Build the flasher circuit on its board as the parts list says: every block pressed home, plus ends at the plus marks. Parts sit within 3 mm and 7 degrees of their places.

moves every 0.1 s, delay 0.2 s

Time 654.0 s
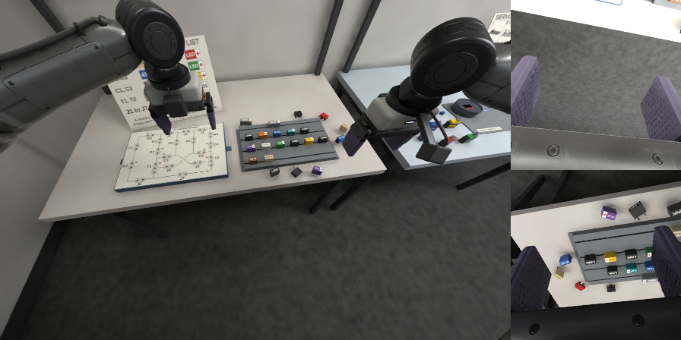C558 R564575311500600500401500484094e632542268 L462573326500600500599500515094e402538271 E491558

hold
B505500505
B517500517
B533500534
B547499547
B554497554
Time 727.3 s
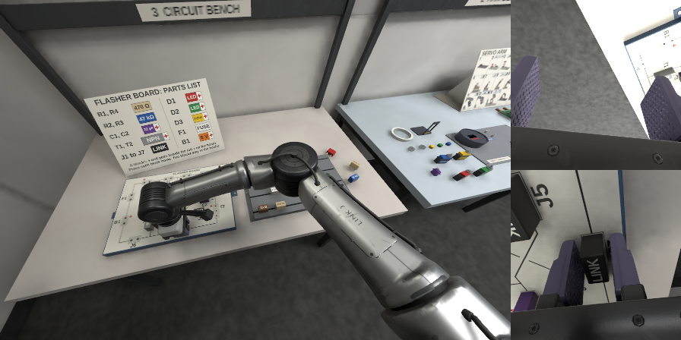C551 R443634298500600500521500402027e523577313 L360574268500600501543500590094e369548189 E475552

R500491500
R505482501
R517472504
R534471509500500500507
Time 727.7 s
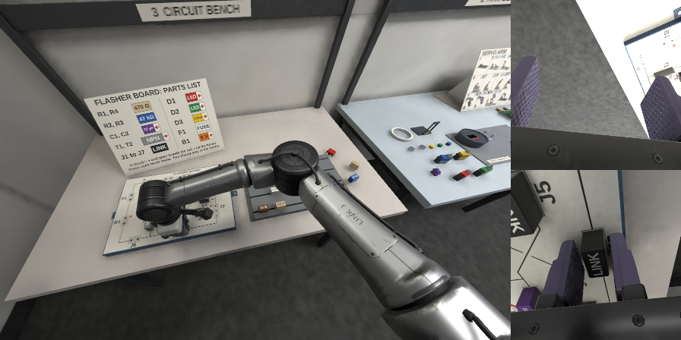C551 R444631298500600500521500402027e524575313 L360574268500600501543500590094e369548189 E475552

R553481514e550486521
R566493517e563491520
R571499518e571496517
R572501518e571498511
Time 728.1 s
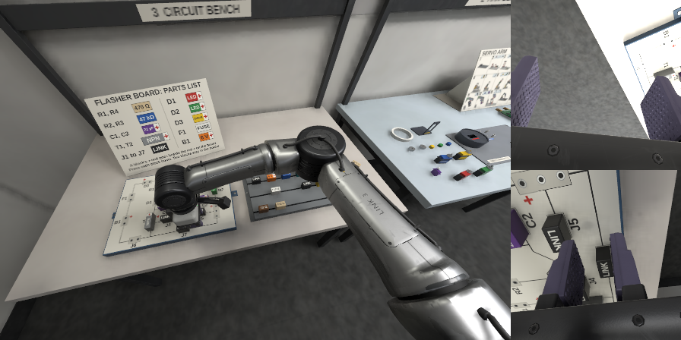C551 R460622302499600501521501402029e536570319 L360574268500600501543499590094e369548189 E475552

R572501518e573499506
R572501518e574498499
R572501517
R569502517
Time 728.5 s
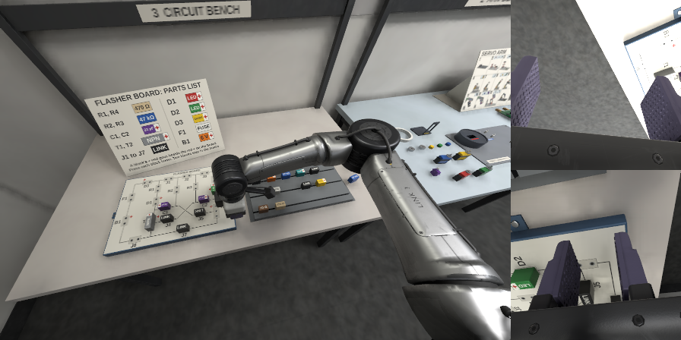C552 R493625309499600501521501402034e574571322 L360576266500600501543499590094e370550187 E475552

R562502515
R551505512
R534507508
R518508505
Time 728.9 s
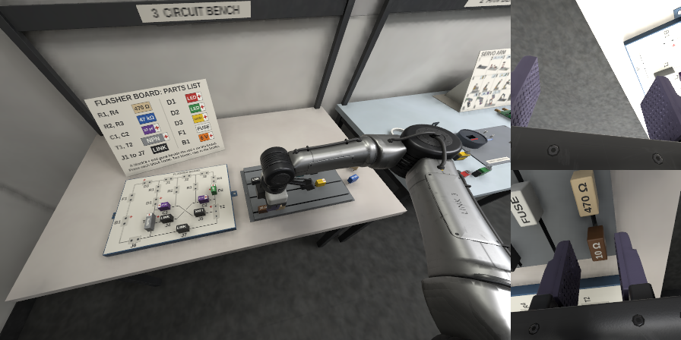C552 R516626315499600500521501402034e595572318 L360577266500600501543499591094e370551187 E475552

hold
R501502501
hold
hold
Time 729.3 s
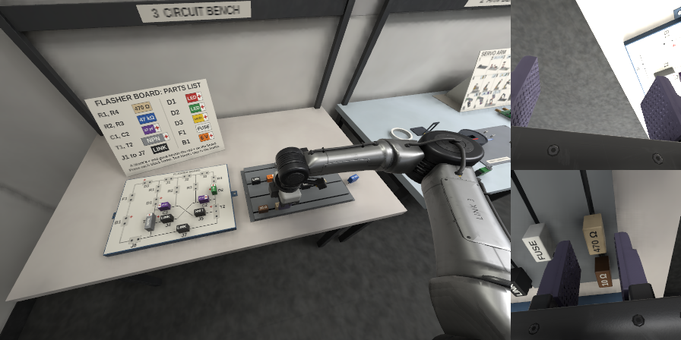C552 R523628317499600500521500402034e605573315 L360577266500600501542499591094e370551187 E475552

R499507500
R499514500500500500494
R499519500
R499520500e498506501
R500516500
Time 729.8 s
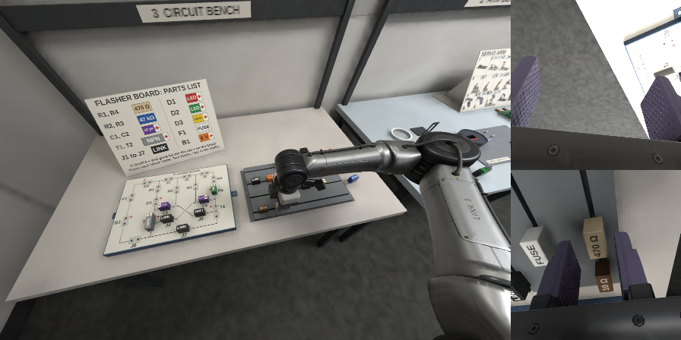C552 R523631317500600500521500402034e604575315 L360577266500600501542500591094e370551187 E475552

R500510500
hold
R500502500500500500472
hold
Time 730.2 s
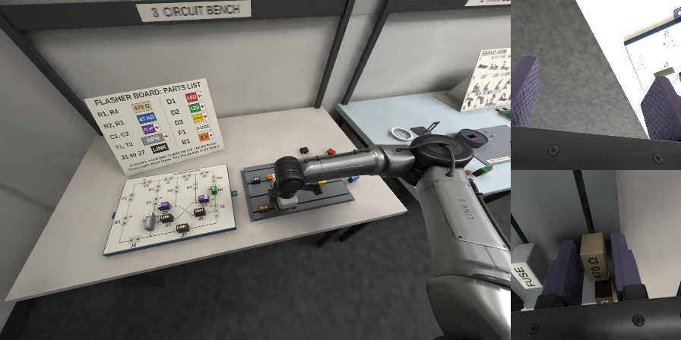C551 R523635318500600500521500402028e603574316 L360574268500600501543499590094e369548189 E475552

hold
hold
R500499500
R500493500
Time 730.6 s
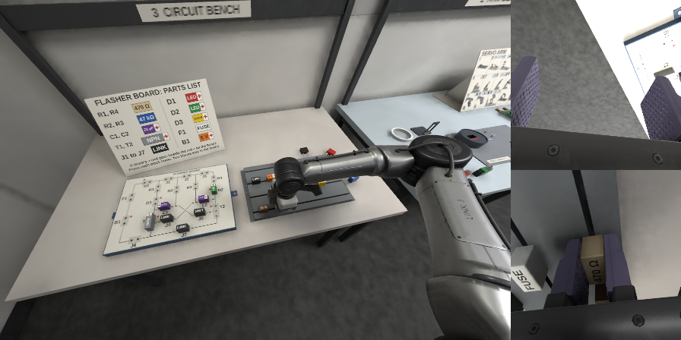C551 R523635318500600500521500402017e603574316 L360574268500600501543500590094e369548189 E475552

R498484501
R491473505500501500500
R480466510500505500500
R464473517500520499500
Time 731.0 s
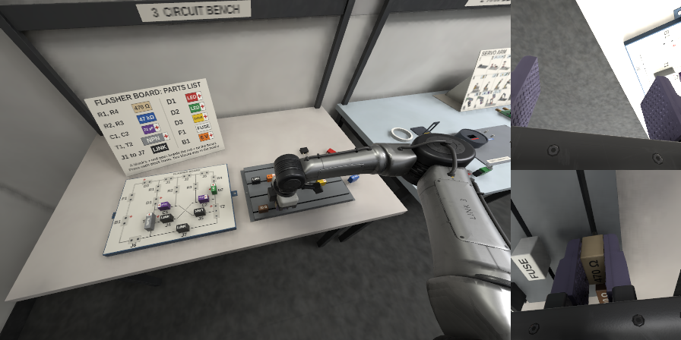C551 R522631318500600500521500402017e603573316 L360574268500600501543500590094e369548189 E475552

R450485523500537499500e451491515
R440495528500548500500e442494514
R437498530501553501500
R437500530501555501500
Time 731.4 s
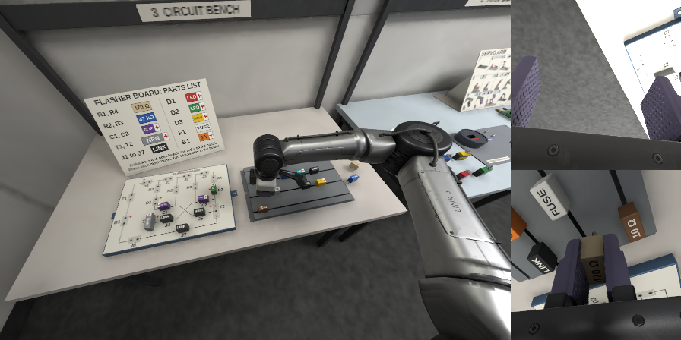C551 R503621328501600500475500403017e583568322 L360574268500600501543500590094e369548189 E475552

R437500530501554501500
R439501529500552500500
R443503527500547500500e437501492
R452509523501533501500
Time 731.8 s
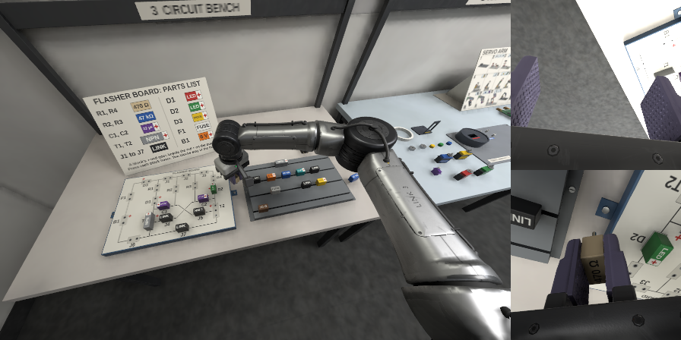C551 R477620340501600499415500448017e556568323 L360573268500600501543500590094e369548190 E475552

R461516520502520501500
R477520512501509500500
R490517506
R498511503
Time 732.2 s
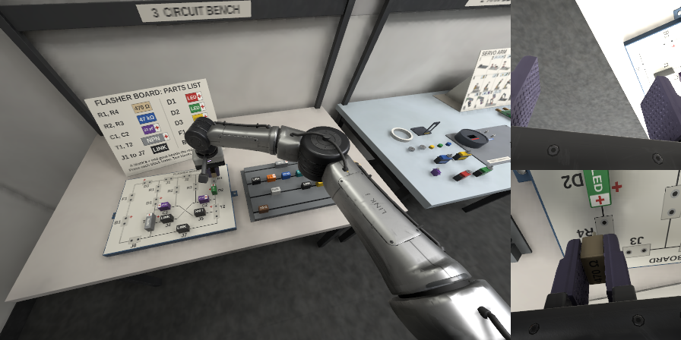C551 R460626347500600499402500480017e536572319 L360574268500600500543500590094e369548189 E475552

hold
hold
hold
R500502500
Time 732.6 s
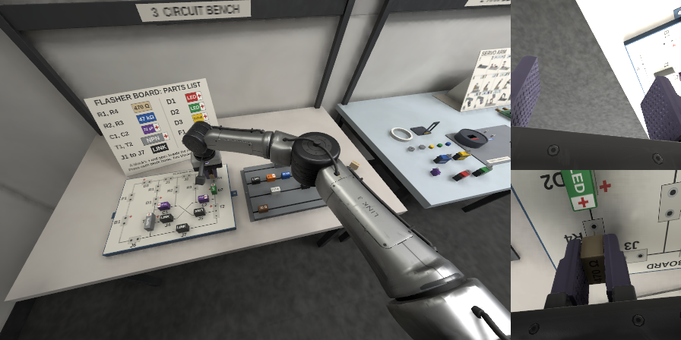C551 R460629348500600500402500479017e535574318 L360574268500600501543500590094e369548189 E475552

R501504499501500500500
R501506499
R500506500
R499506500
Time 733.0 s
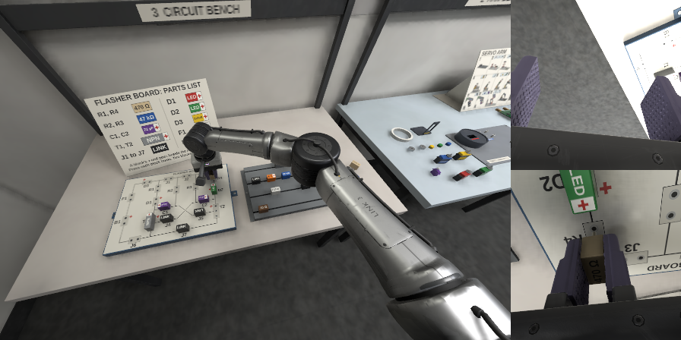C551 R460630348500600501402500479017e536575318 L360574268500600501543500590094e369548189 E475552

R499506500
R500506500
R500507500
R500506500
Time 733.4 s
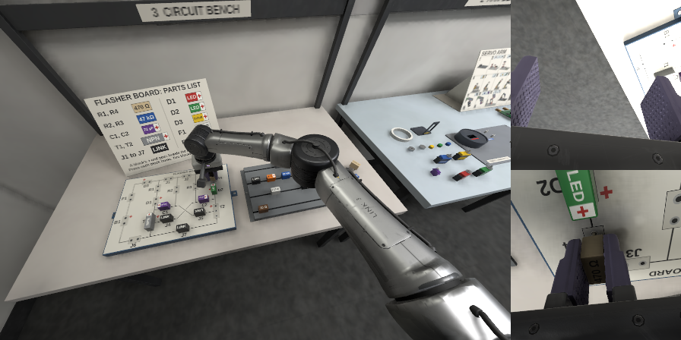C551 R460632348500600501402500479017e535576318 L360574268500600501543499590094e369548189 E475552

R500506500
R500506500
R500507500
R500510500
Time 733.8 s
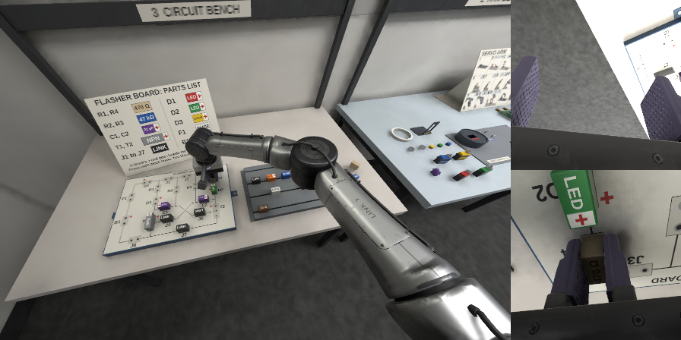C551 R460634348500600501402500479017e535577318 L360574268500600501543499590094e369548189 E475552

R500512500
R500513500
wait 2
R500506500500500500510
R500501500
R500500500
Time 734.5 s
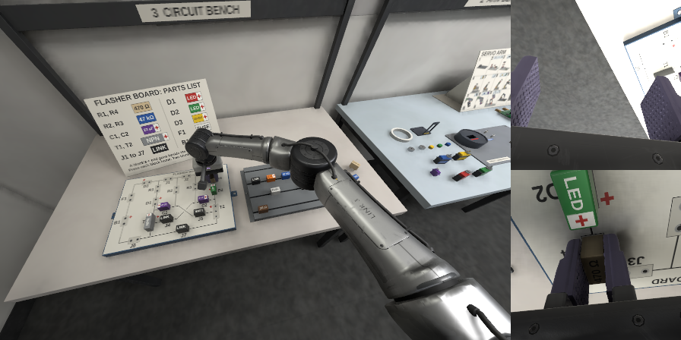C551 R460635348500600501402500479017e535578318 L360574268500600501543499590094e369548189 E475552

hold
hold
R500498501
R500493500
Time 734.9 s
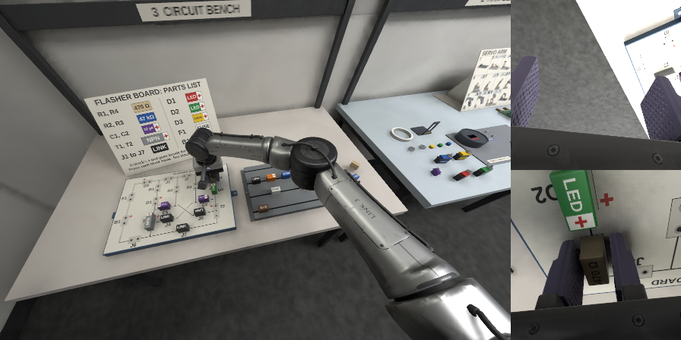C551 R460635348500600500402500479027e535577318 L360574268500600501543499590094e369548189 E475552

R502485500
R513475500501501500500e516483507
R527469500500503500507e534479510
R548477500500509500500e552483514
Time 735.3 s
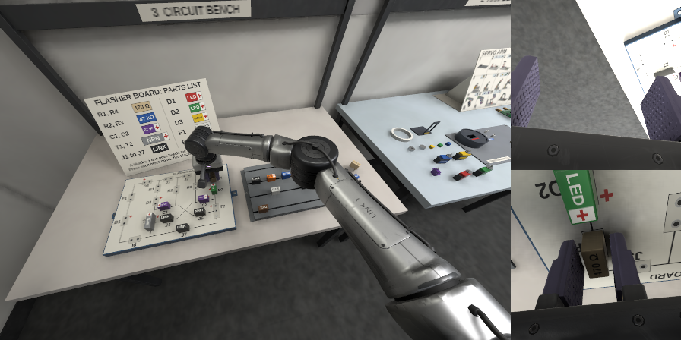C551 R460630348500600501402500479027e538574319 L360574268500600501543500590094e369548189 E475552

R563490500500515500500e566491512
R572499500499518500500e571497508
R573500499499519500500e572498502
R572501500499520500500e571497496
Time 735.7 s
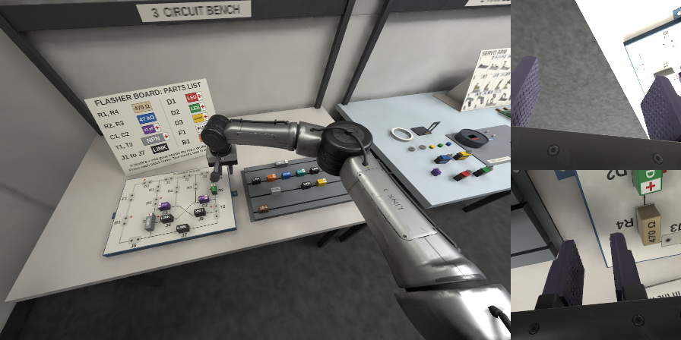C551 R477623348500600502400500491031e555569323 L360574268500600501543499590094e369548189 E475552

R572501500499520500500
R573500500499520500500
R573500499499520499500
R572501499499520499500
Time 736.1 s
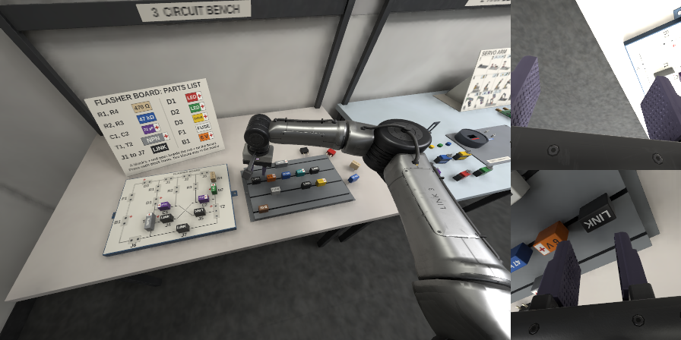C551 R507623348499600501402499519034e584568322 L360574268500600501543499590094e369548189 E475552

R572501499500520500500e558498473
R572500499500520500500
R572500500500520500500
R572501500499520500500
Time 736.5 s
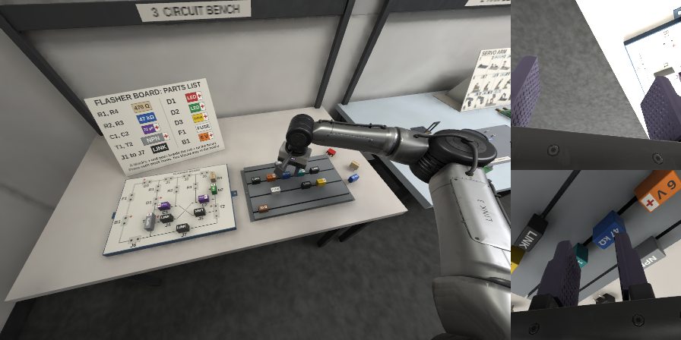C551 R540623347500600501413499549034e616568309 L360574268500600501543499590094e369548189 E475552

R571501500499520500500
R571500499500519499500
R569500499500519499500
R562503500500516500500
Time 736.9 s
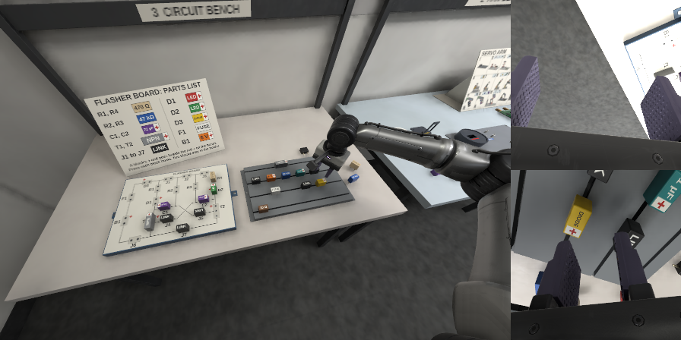C551 R570623347499600500430500572034e635570293 L360574268500600501543499590094e369548189 E475552

R552506500500511500500
R534510500500506500500
R518511500
R506508501
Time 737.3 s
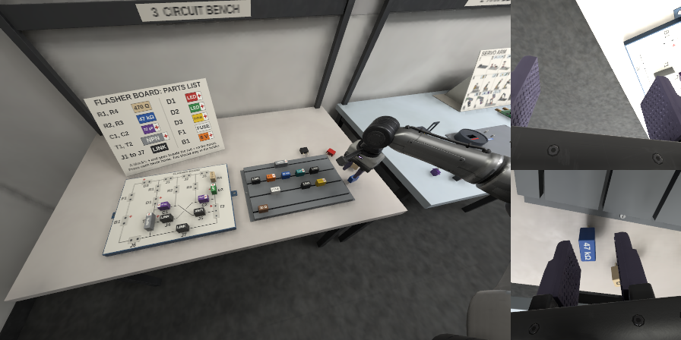C551 R593624347500600500445500584034e643570283 L360574268500600501543499590094e369548189 E475552

hold
hold
R500500499
R500501499500501500500
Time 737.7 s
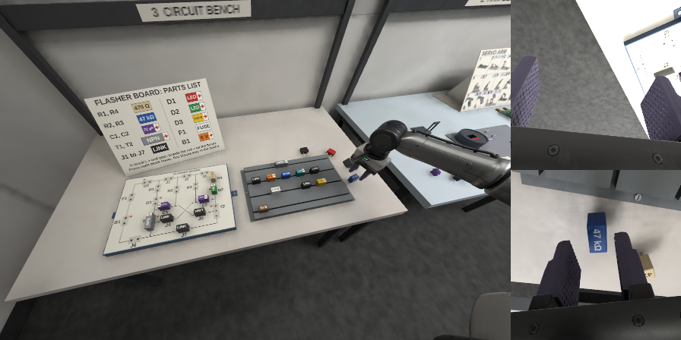C551 R597627347500600500447500585034e645571281 L360574268500600501543499590094e369548189 E475552

R500506500500505500500
R499512501500509500494
R499516501500509500500
R500517501500506500500
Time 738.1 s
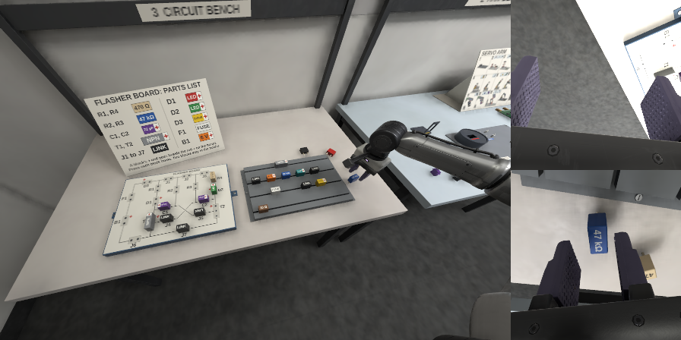C551 R597628347500600500449500586034e645571281 L360574268500600501543500590094e369548189 E475552

R500514501500503500500
R500510501
hold
R500501500500500500472
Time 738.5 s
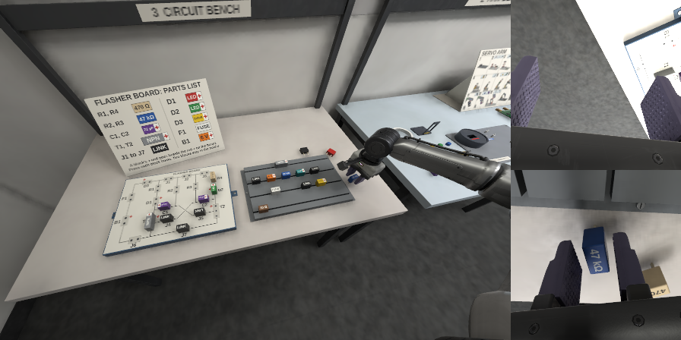C551 R597634347500600500457500590028e644572282 L360574268500600501543500590094e369548189 E475552

R500500500
hold
hold
R500499500
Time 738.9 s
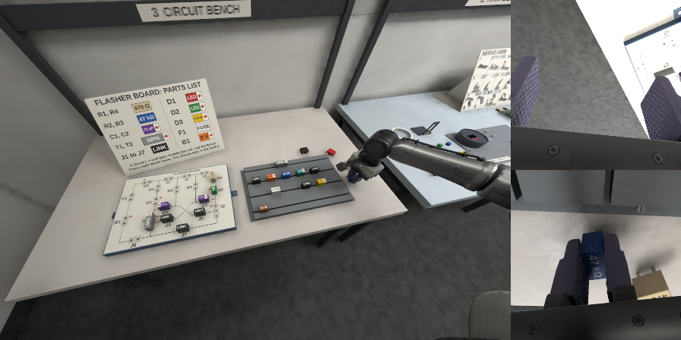C551 R597636348500600500458500591017e644572283 L360574268500600501543500590094e369548189 E475552

R500493500
R498484499
R489472499
R475465499500498500500
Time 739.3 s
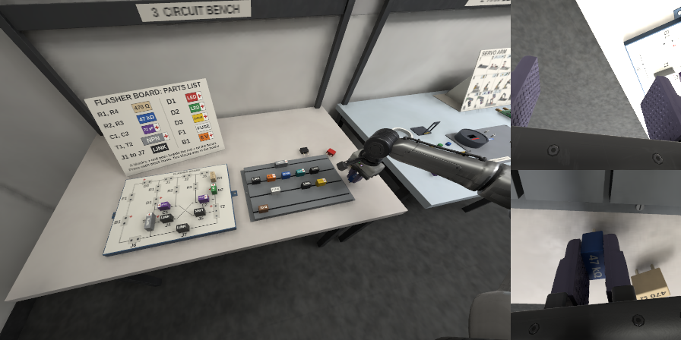C551 R597633347500600500458500591017e644572282 L360574268500600501543500590094e369548189 E475552

R454473498500493500500e484493521 Le500500500
R437487497500487500500e475493532
R428496497500483499500
R427499496499480500500
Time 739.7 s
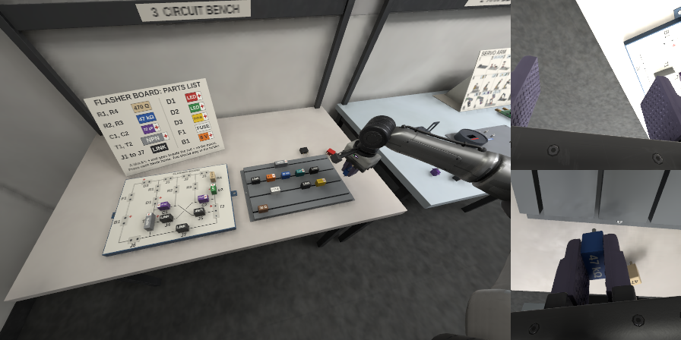C551 R580622347500600501449499586017e638569290 L360574268500600501543500590094e369548189 E475552

R427500496500479500500
R428500496500479501500e453497537 Le500501500
R427500496500479501500e449496535
R428500496500479500500e446496532
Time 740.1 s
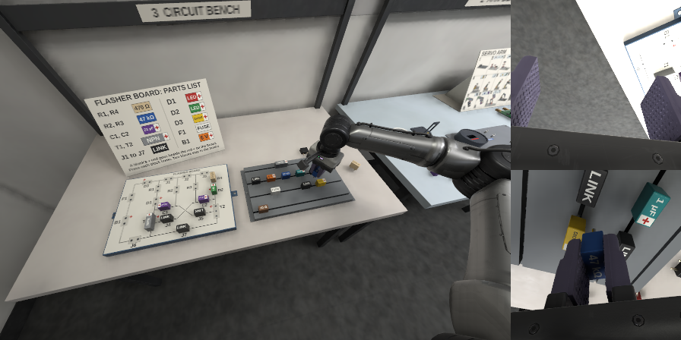C551 R550622345500600500427500568017e621569306 L360574268500600501543500590094e369548189 E475552

R428500496500479500500
R427500496500479500500
R427500496500479501500
R427500496500479501500
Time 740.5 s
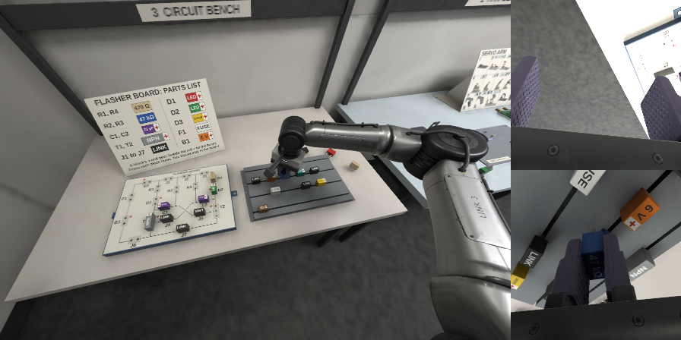C551 R520622344501600500410501543017e597568319 L360574268500600501543500590094e369548189 E475552

R428500496500479501500e432500511
R429500496501479500500e430499506
R428500497501480500500e431501500
R428500497500480501500e428503495
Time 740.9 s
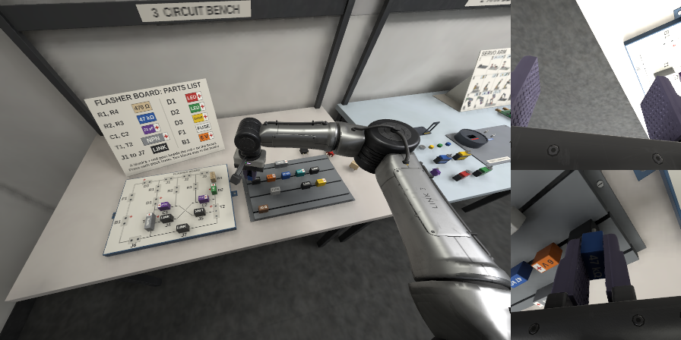C551 R489622342500600500401500513017e568569324 L360574268500600501543500590094e369548189 E475552

R428499497500480501500e428503489
R430500497501482501500e427502483 L500500500
R436506497501487500500
R447510497501493500500
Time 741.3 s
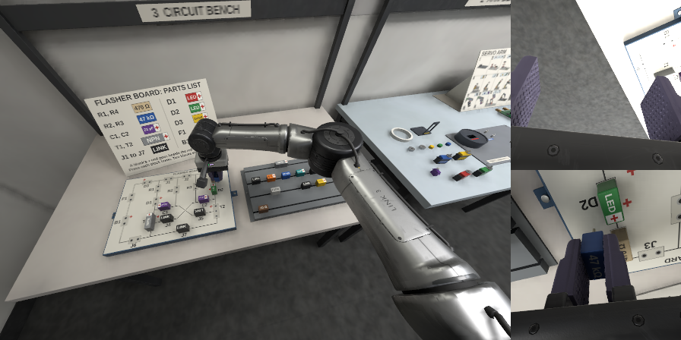C551 R459622340500600499401500485017e538570319 L360574268500600501543500590094e369548189 E475552

R467515499
R485515501
R497510502
hold
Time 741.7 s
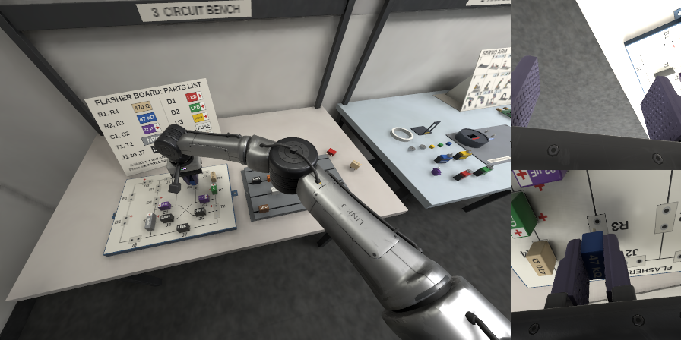C551 R444626339500600500402500479017e521573312 L360574268500600501543500590094e369548189 E475552

R500500501
hold
hold
R501502501
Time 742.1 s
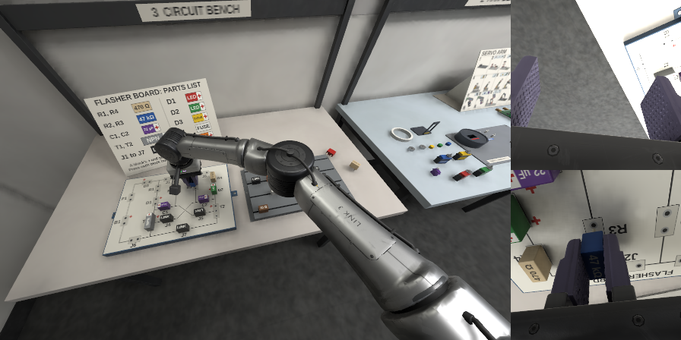C551 R443628339500600500402500479017e520574311 L360574268500600501543500590094e369548189 E475552

R501505501
R500506500
R500506500
R500506500
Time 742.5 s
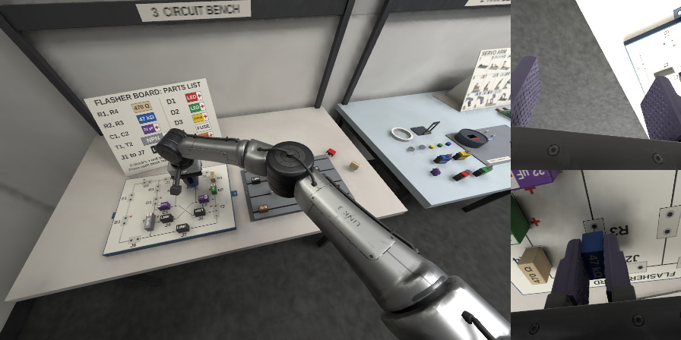C551 R444629340500600500402500479017e520575311 L360574268500600501543500590094e369548189 E475552

R500506500
R500506500
R500506500
R500506500
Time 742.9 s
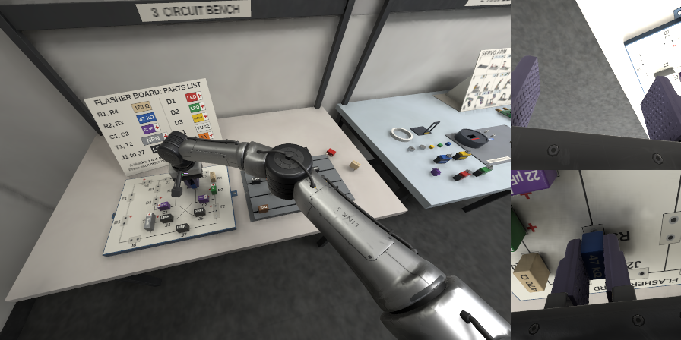C551 R444632340500600500402500479017e520577311 L360574268500600501543500590094e369548189 E475552

R500506500
R500506500
R500509500
R500511500
R500513500
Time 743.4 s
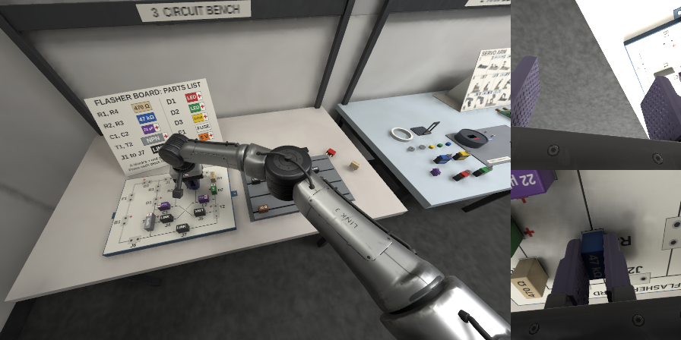C551 R444633340500600500402500479017e519578311 L360574268500600501543499590094e369548189 E475552

hold
hold
R500500500
hold
hold
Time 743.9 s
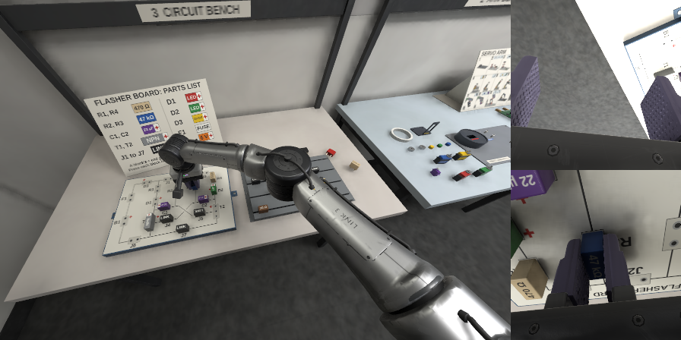C551 R444634340500600500402500479017e519578310 L360574268500600501543499590094e369548189 E475552

hold
hold
hold
R500500500500500500510
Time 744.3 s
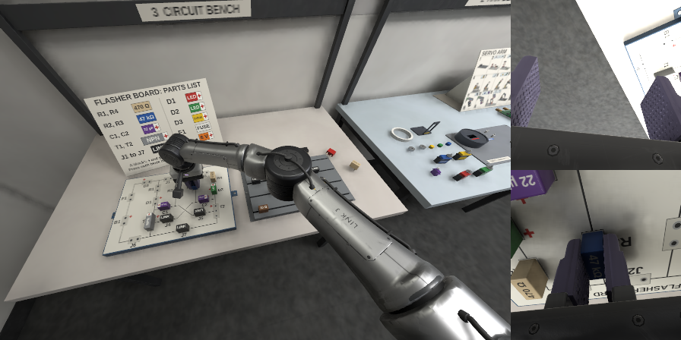C551 R444633340500600500402500479017e519578311 L360574268500600501543499590094e369548189 E475552

hold
hold
hold
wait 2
R500497500
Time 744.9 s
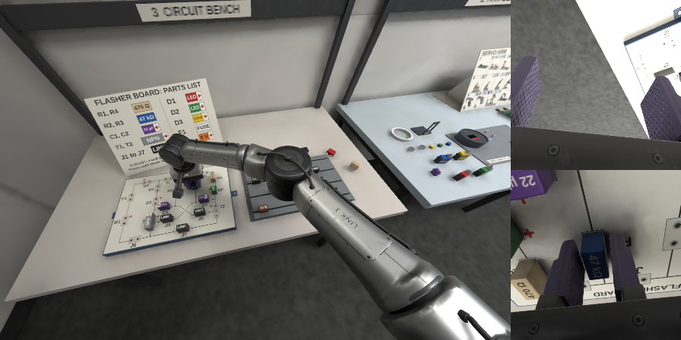C551 R444633340500600500402500479027e519578311 L360574268500600501543500590094e369548189 E475552

R500491500
R505483502500499500500
R516475505500497500500
R531474510500490500507
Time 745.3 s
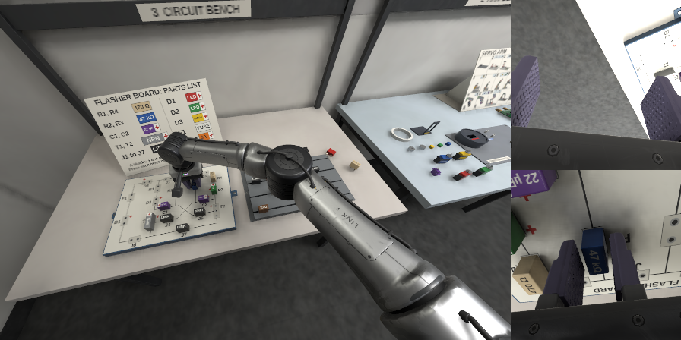C551 R444630340500600500402500479027e521576311 L360574268500600501543500590094e369548189 E475552

R548483515500478500500e551488522
R560493518500468500500e561494522
R566499520499463500500e563496519
R567502520499461499500e563498513
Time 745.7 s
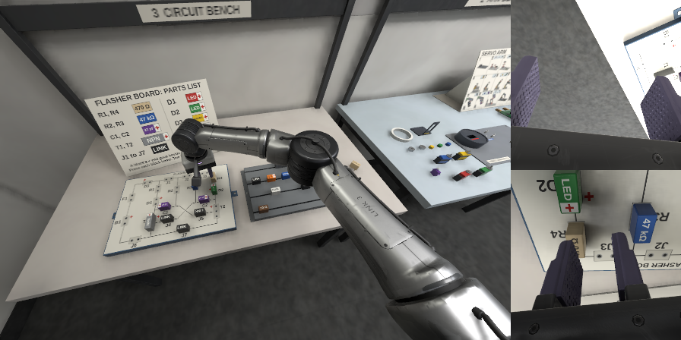C552 R459625342500600501409500458034e533575316 L360576266500600501543499590094e370551187 E475552

R567501520500461499500
R567499520500461500500
R567501520499461500500
R567501520499461499500e554497497
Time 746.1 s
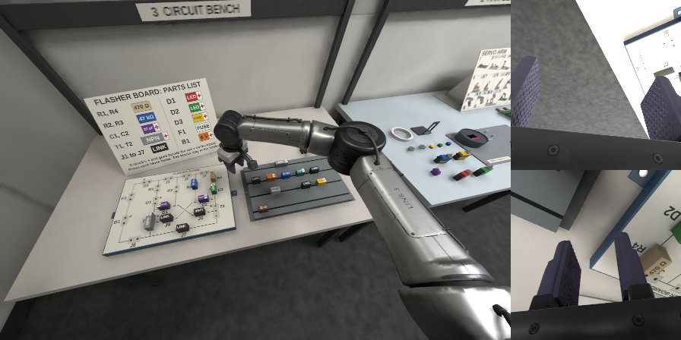C551 R489622353500600501450500413034e566571324 L360574268500600501543499590094e369548189 E475552

R564500520500462499500
R559500518500465500500
R551503515500472500500
R540505512500480500500
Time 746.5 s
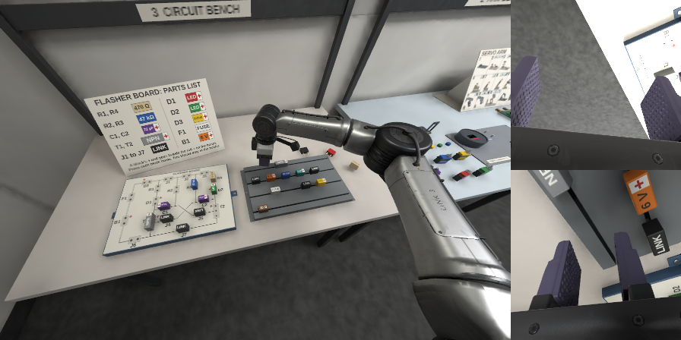C551 R513622361500600500496500400034e582570322 L360574268500600501543499590094e369548189 E475552

R526507508500489500500
R513507504
R504505502
R501502501
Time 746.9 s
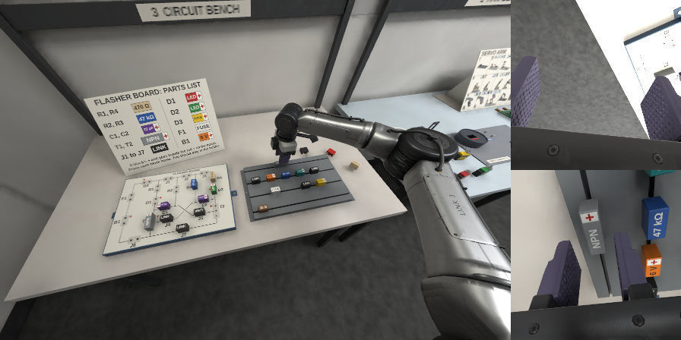C551 R528625365499600500521500402034e596572319 L360574268500600501543499590094e369548189 E475552

hold
hold
R499506500
R498513500500501500494
R498520500
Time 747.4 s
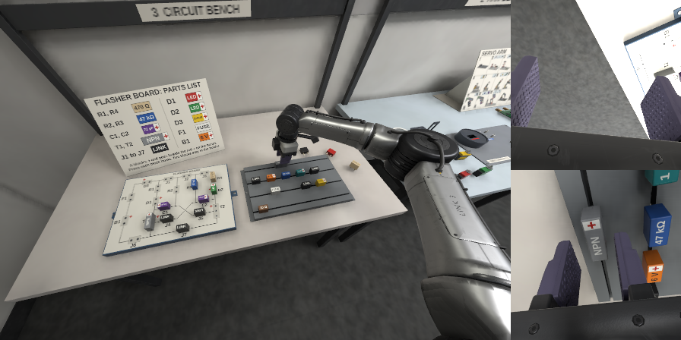C551 R528626365500600500520500402034e596573319 L360574268500600501543499590094e369548189 E475552

R499520500e498505500
R500517499
R500510500
R500505500
